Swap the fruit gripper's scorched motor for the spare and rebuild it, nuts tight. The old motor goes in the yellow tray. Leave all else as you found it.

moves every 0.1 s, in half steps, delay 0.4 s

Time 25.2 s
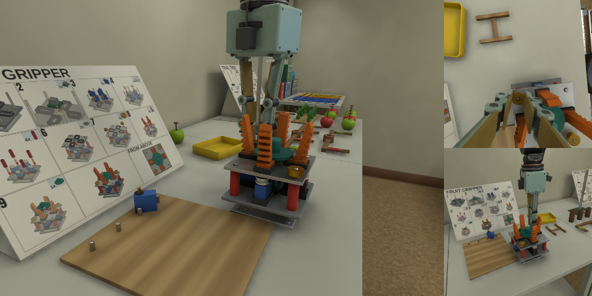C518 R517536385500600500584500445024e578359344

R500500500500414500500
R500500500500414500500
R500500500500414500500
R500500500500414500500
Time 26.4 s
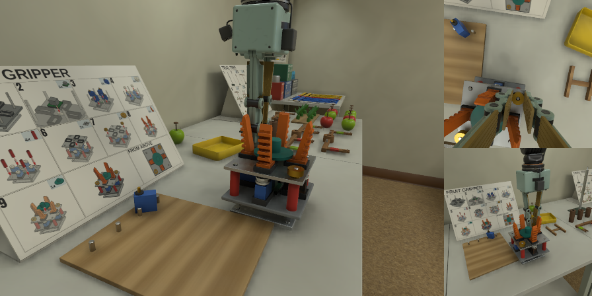C518 R517536385500600500527500596024e578359344

R500500500500414500500
R500500500500414500500
R498500499501414498500
R498500499500414500500
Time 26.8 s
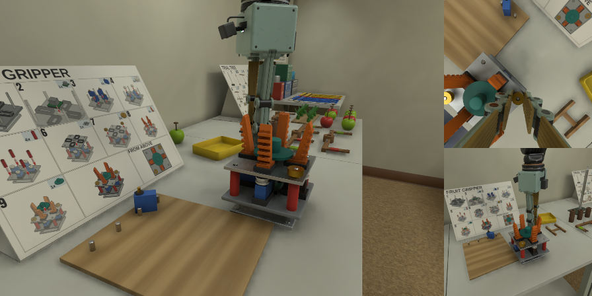C518 R517536385500600500466500594024e578359344

R500500500500414500500
R500500500500414500500
R500500500500414500500
R500500500500414500500
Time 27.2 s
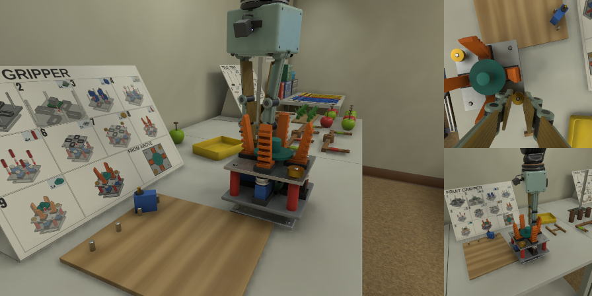C518 R517536385500600500417500556024e578359344

R500500500500414500500
R500500500500414500500
R500500500500414500500
R500500500500420500500
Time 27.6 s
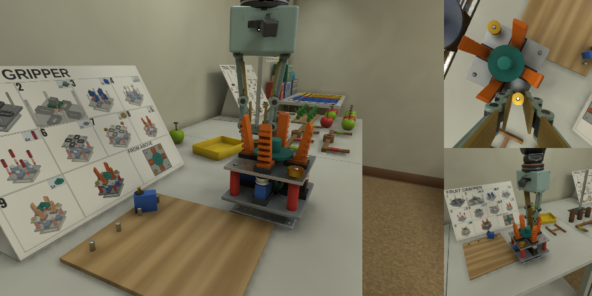C518 R517536385500600500400500497024e578359344

R500500500500448500500
hold
hold
hold
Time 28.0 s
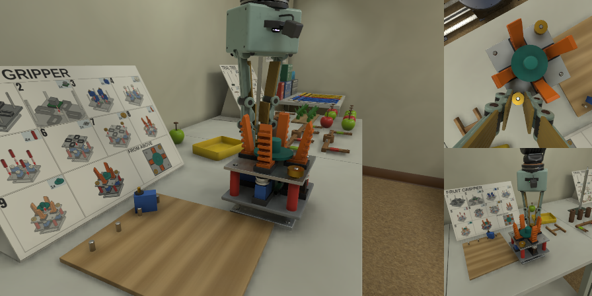C518 R517536385500600500420500440024e578359344

R500500500500504500510
R500500500498514499506
R500500500493546497500
R499500502489580494500
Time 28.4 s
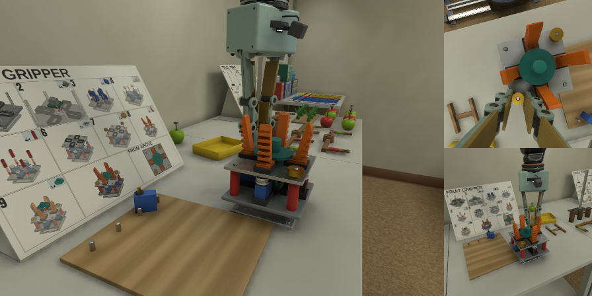C518 R517536385500600500425500434024e578359344

R499500504491594493500
R500500500495592493500
R500500500499588494500
R500502500502586494500
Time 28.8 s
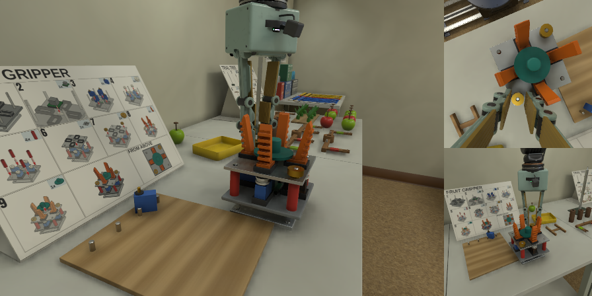C518 R517536385502600496408500460030e577360346

R500502500502584494500
R500500500502586494500
R502500501502586494500
R500500500502586494500
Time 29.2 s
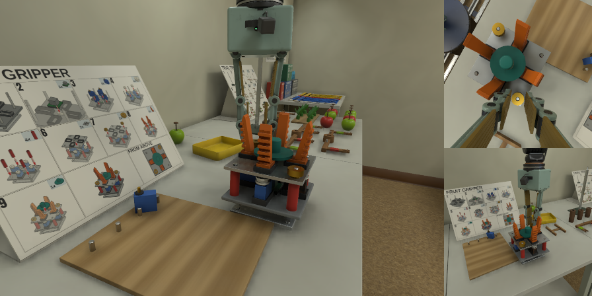C518 R517536385502600493403504524030e577362347

R500500500502586494500
R500500500502586494500
R500500500502584494500
R500500500502584494500
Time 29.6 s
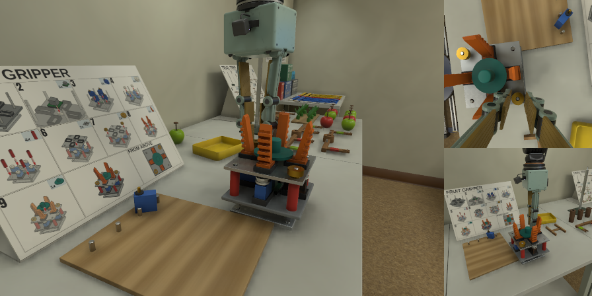C518 R517536385502600493435507576030e577362347

R500500500502586494500
R500500500502586494500
R500500500502586494500
R500500500502586494500
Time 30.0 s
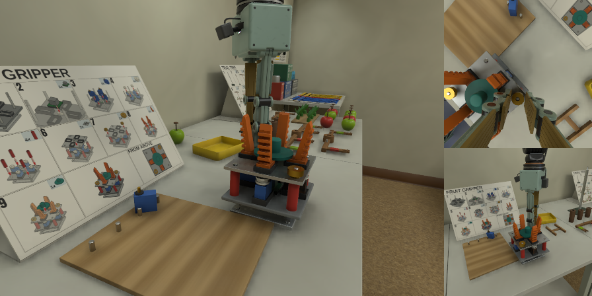C518 R517536385502600493491507599030e577362347

R500500500502586494500
R500500500502586494500
R500500500501586496500
R500500500501586496500
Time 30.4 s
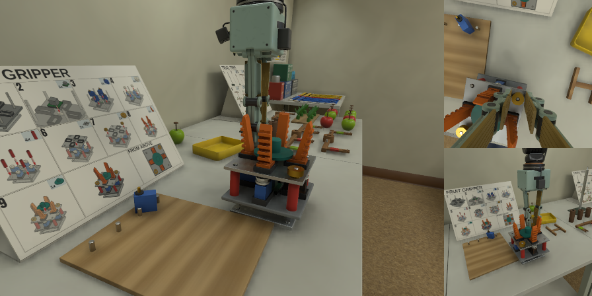C518 R517536385502600494552504586030e577361347

R500500500502584494500
R500500500502582494500
R500500500502582494500
R500500500502584494500
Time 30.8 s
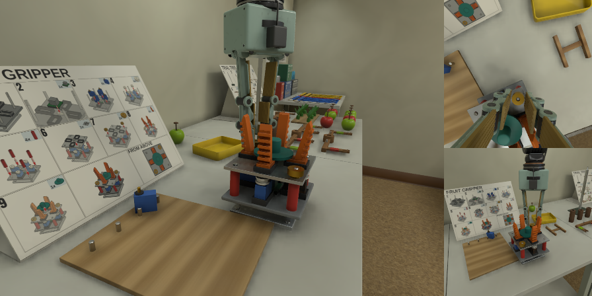C518 R517536385502600493592501539030e578361347

R500500500502586494500
R500500500502586494500
R500500500501586496500
R500500500501586496500
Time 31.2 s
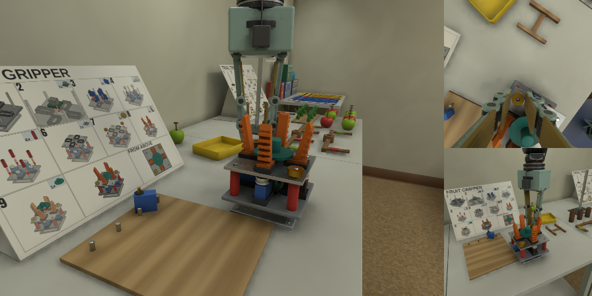C518 R517536385502600494598496480030e577362347

R500500500502586494500
R500500500502584494500
R500500497505578497500
R501500498508572499500
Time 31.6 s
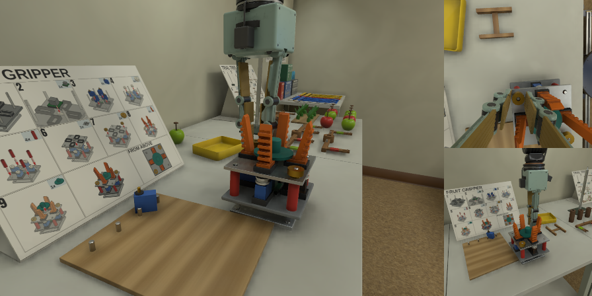C518 R517536385502600493567494426030e577361347

R500500497512568502500
R500500500510550500500
R501498498506524502500
hold
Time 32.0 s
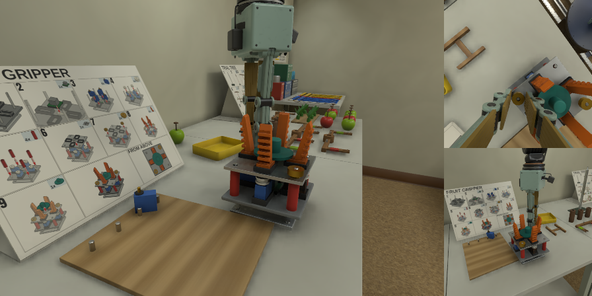C518 R517536385501600496516495401030e578361346

hold
R498500499500498497470
R500500500500496497500
R500500500500486500500
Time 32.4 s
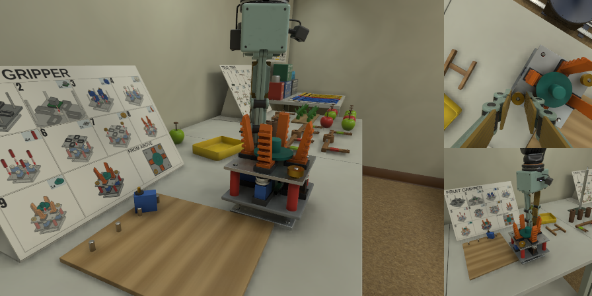C518 R517536385499600500493500400030e578359344

R500500500500458500500
R500500500500432500500
R500500500500416500500
R500500500500414500500
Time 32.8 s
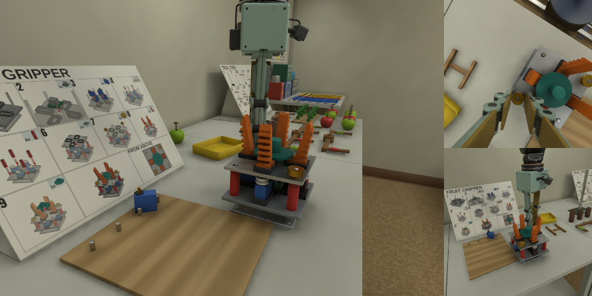C518 R517536385500600500498500400024e578359344

R500500500500414500500
R500500500500414500500
R500500500500414500500
R500500500500414500500
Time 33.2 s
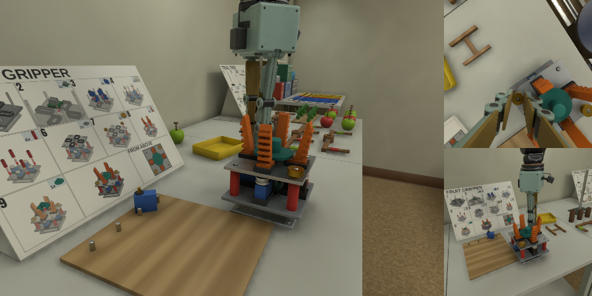C518 R517536385500600500550500413024e578359344

R500500500500414500500
R500500500500414500500
R500500500500414500500
R500500500500416500500
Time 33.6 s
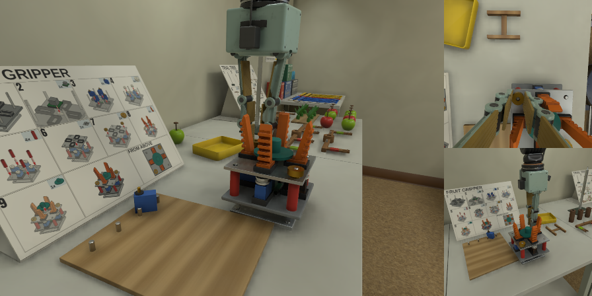C518 R517536385500600500591500459024e578359344

R500500500500416500500
R500500500500416500500
R500500500500416500500
R500500500500416500500
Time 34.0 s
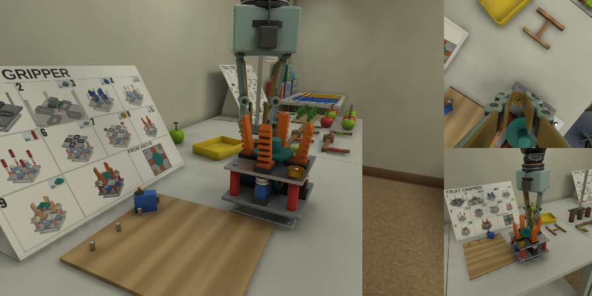C518 R517536385500600500598500519024e578359344

R500500500500416500500
R500500500500416500500
R500500500500416500500
R500500500500414500500
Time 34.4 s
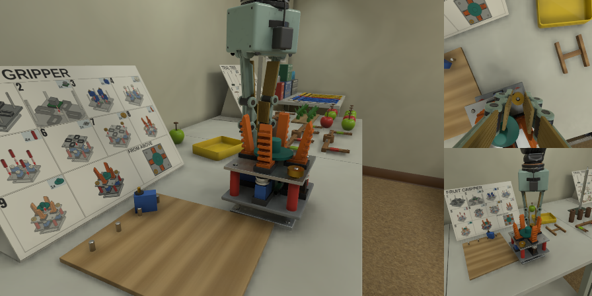C518 R517536385500600500569500572024e578359344

R500500500500414500500
R500500500500414500500
R500500500500414500500
R500500500500414500500
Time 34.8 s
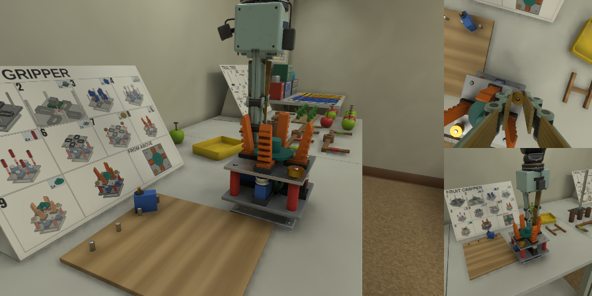C518 R517536385500600500515500599024e578359344

R500500500500414500500
R500500500500414500500
R500500500500414500500
R500500500500414500500
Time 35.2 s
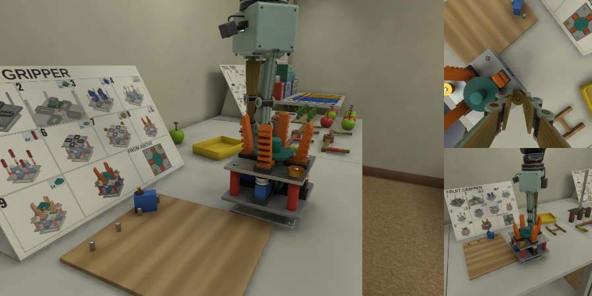C518 R517536385500600500454500589024e578359344

R500500500500414500500
R500500500500414500500
R500500500500414500500
R500500500500414500500
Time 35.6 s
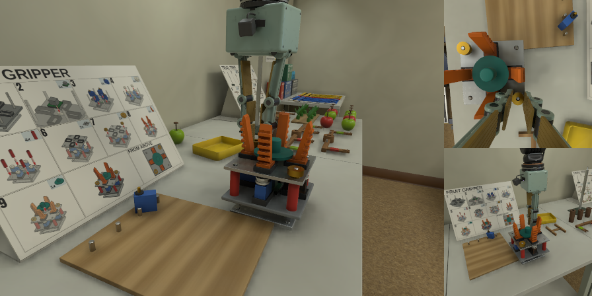C518 R517536385500600500411500546024e578359344

R500500500500414500500
R500500500500414500500
R500500500500416500500
R500500500500442500500
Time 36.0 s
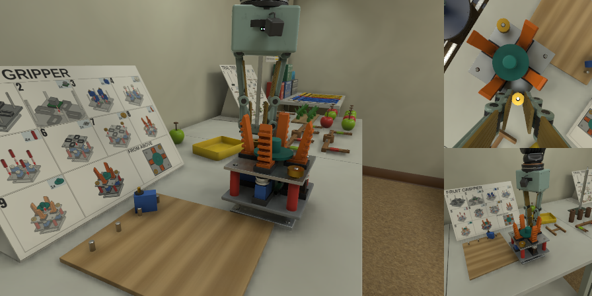C518 R517536385500600500401500485024e578359344

R500500500500474500500
hold
hold
R500500500500506500510
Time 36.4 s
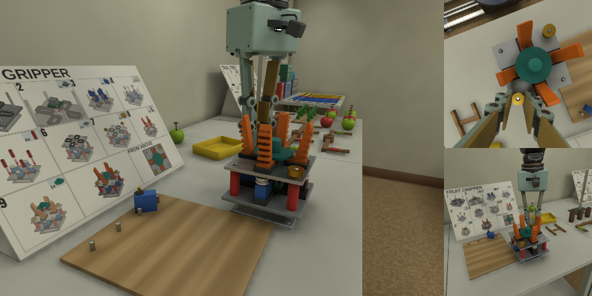C518 R517536385500600500424500435024e578359344

R500500500498514499506
R499500502493548497500
R499500502488580493500
R499500504491594493500
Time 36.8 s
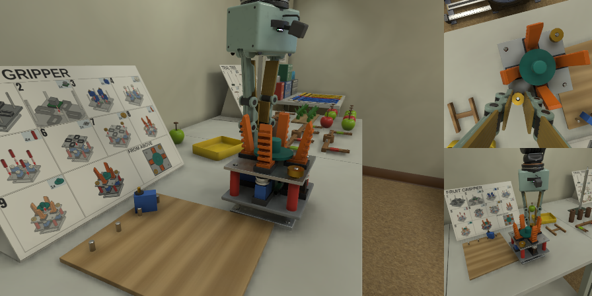C518 R517536385500600500425500434024e578359344

R500500500497592495500
R500500500501588496500
R500502500501586496500
R500502500502586494500
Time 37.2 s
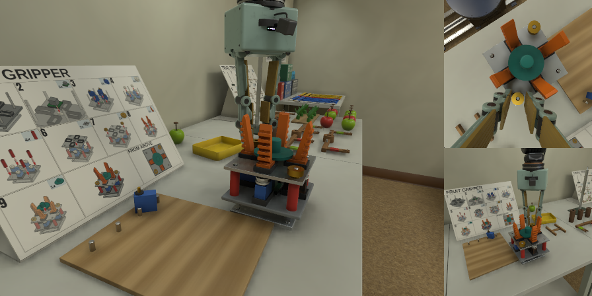C518 R517536385503600494403501476030e577361347

R502500501502586494500
R500500500502586494500
R500500500502584494500
R500500500502584494500
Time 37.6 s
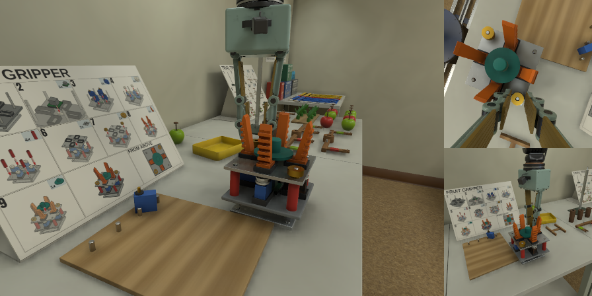C518 R517536385502600493408504538030e577361347

R500500500502586494500
R500500500502586494500
R500500500502586494500
R500500500502586494500
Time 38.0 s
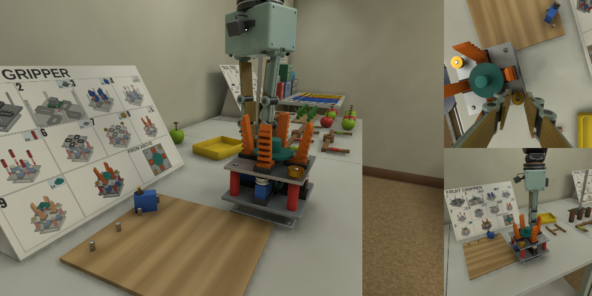C518 R517536385502600494447507585030e577361347

R500500500501586496500
R500500500501586496500
R500500500502586494500
R500500500502584494500
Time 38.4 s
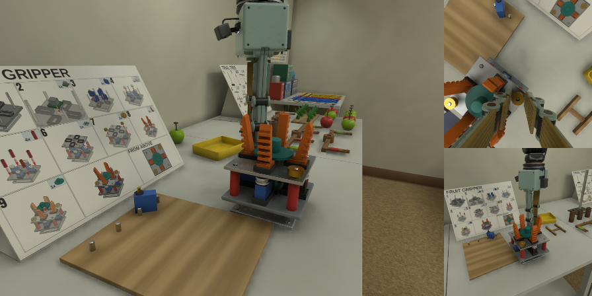C518 R517536385502600494507506600030e577361347

R500500500502584494500
R500500500502586494500
R500500500502586494500
R500500500502586494500
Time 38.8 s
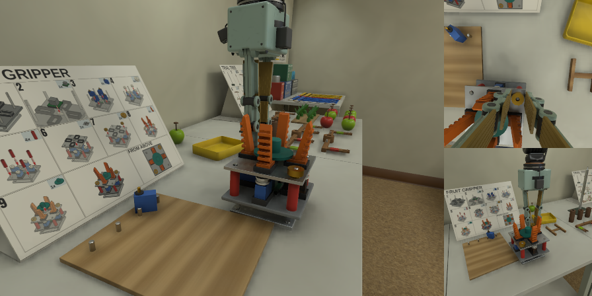C518 R517536385502600494564504577030e577361347

R500500500501586496500
R500500500501586496500
R500500500502586494500
R500500500502584494500
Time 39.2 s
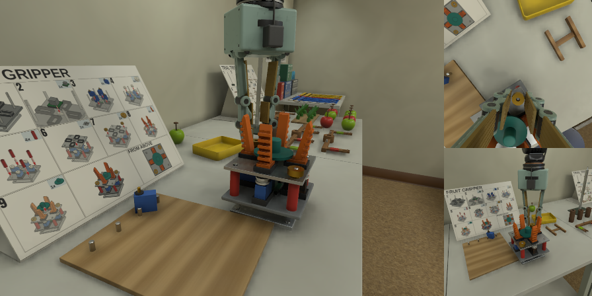C518 R517536385502600494597499525030e577361347

R500500497505578497500
R501500498508572499500
R500498497512566502500
R500498500509546502500
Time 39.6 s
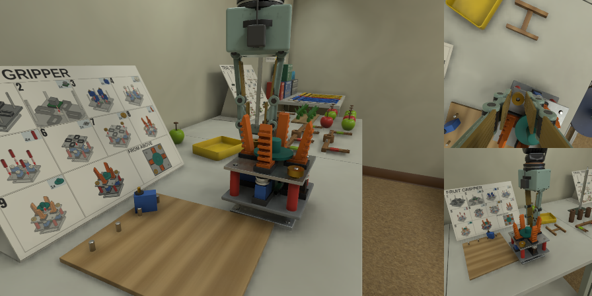C518 R517536385502600494593496464030e577361347

R500498497506522502500
R500500500
hold
R500500500498498499470
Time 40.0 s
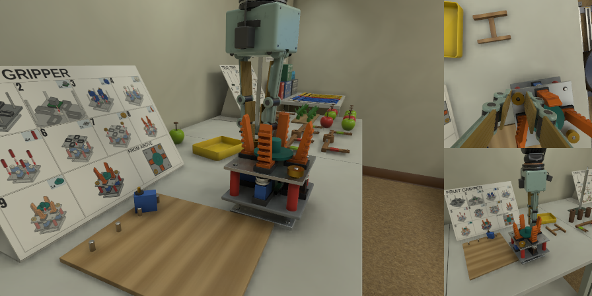C518 R517536385500600499568499426030e578359345

R500500500498496499500
R500500500500492500500
R500500500500470500500
R500500500500440500500
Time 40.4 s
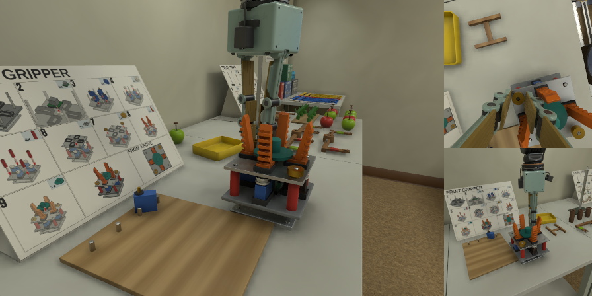C518 R517536385500600500566500425030e578359344

R500500500500420500500
R500500500500414500500
R500500500500416500500
R500500500500416500500
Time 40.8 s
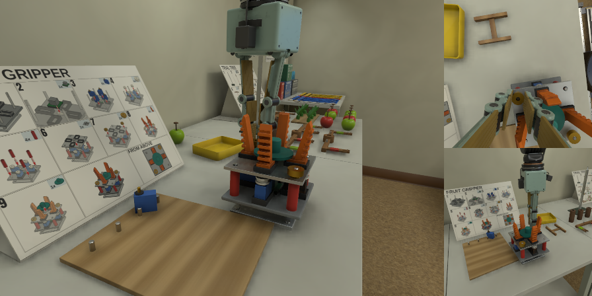C518 R517536385500600500581500441024e578359344

R500500500500416500500
R500500500500416500500
R500500500500416500500
R500500500500416500500
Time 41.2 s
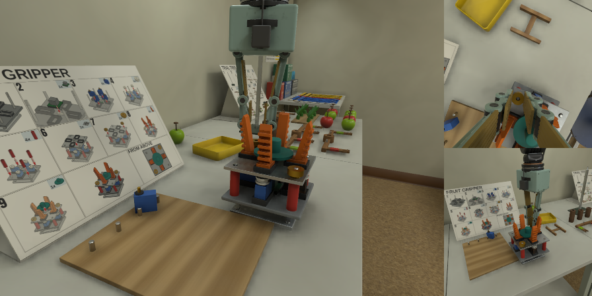C518 R517536385500600500600500499024e578359344

R500500500500416500500
R500500500500416500500
R500500500500416500500
R500500500500416500500
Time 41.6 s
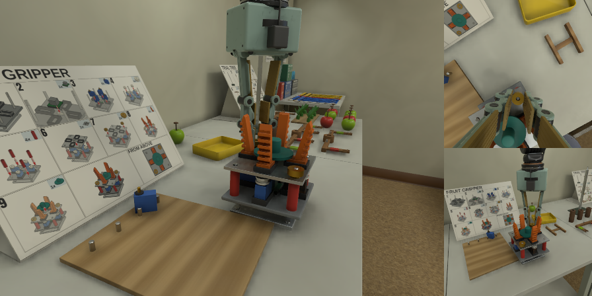C518 R517536385500600500583500556024e578359344

R500500500500416500500
R500500500500416500500
R500500500500416500500
R500500500500416500500
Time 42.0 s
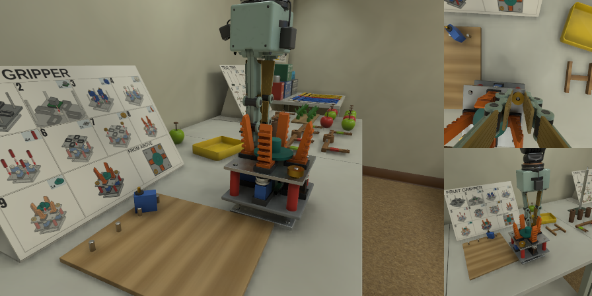C518 R517536385500600500536500593024e578359344

R500500500500416500500
R500500500500416500500
R500500500500416500500
R500500500500416500500
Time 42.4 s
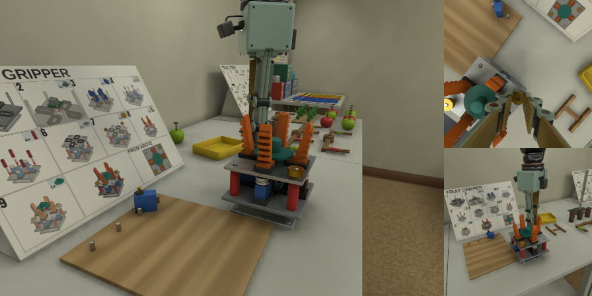C518 R517536385500600500476500597024e578359344

R500500500500416500500
R500500500498416499500
R500500500500416500500
R500500500500416500500
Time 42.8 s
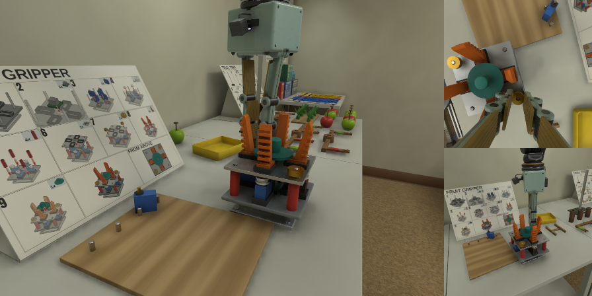C518 R517536385500600500425500566024e578359344

R500500500500416500500
R500500500500416500500
R500500500500414500500
R500500500500416500500
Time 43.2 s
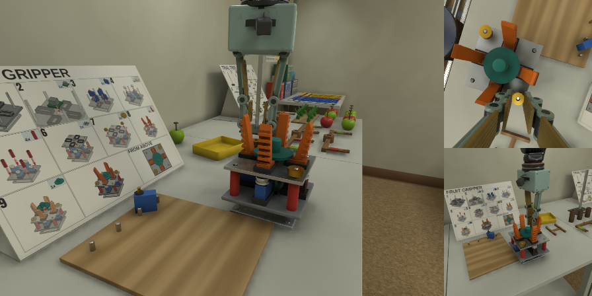C518 R517536385500600500401500511024e578359344

R500498500500440500500
R500494500500474500500
hold
R500496500500500500500
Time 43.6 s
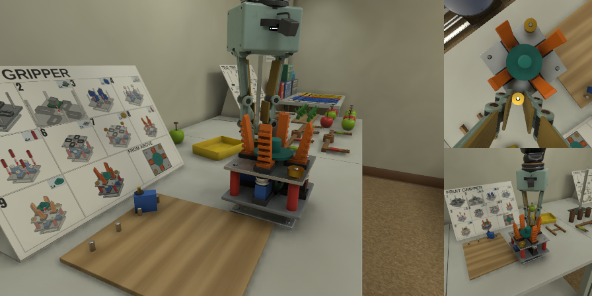C518 R517536385500600500413500452024e578359344

hold
hold
R500486500
R500470500500504500500
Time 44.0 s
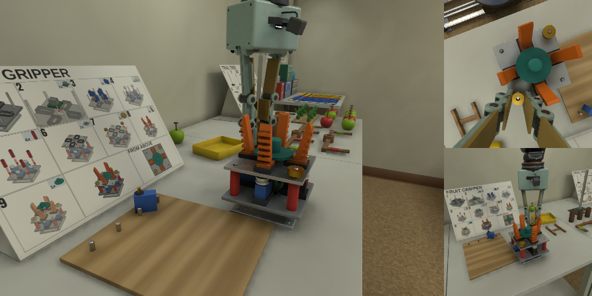C518 R517535385500600500419500441024e578358344

R500442497500524500500
R498422496500548500500
R497404488498566499500
R495398481498576499500
R492406465500580497500
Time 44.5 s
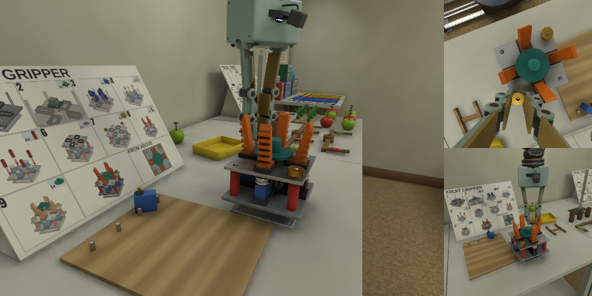C518 R517529385499600500415500447024e581354342

R487418449500578497500
R482442432498574499500
R480470420497574498500
R479496411498572499500
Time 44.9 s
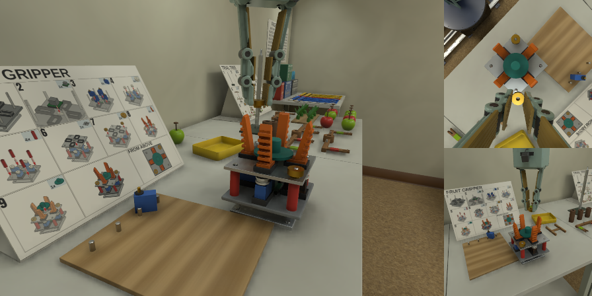C518 R516509380499600501400499496024e589343334

R477520413498572499500
R479532414497572500500
R480548420496572502500
R485562426497574500500
